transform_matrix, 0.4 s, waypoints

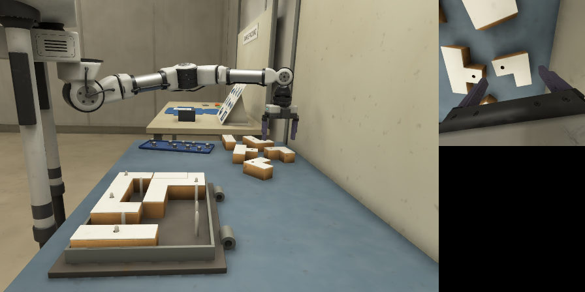R 901 -149 88, 0 1 -100, 98 -19 0, 108. Base. Camera 243 -1010 316, 42 87 -25, 91 -42 3
matrix: 0.187 0.982 0.000 0.901 0.982 -0.187 0.007 -0.149 0.007 -0.001 -1.000 0.088; gripper: 0.108
base: 0.000 0.000 0.000

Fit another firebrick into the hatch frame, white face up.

matrix: 0.188 0.982 0.000 0.901 0.982 -0.188 0.007 -0.150 0.007 -0.001 -1.000 0.048
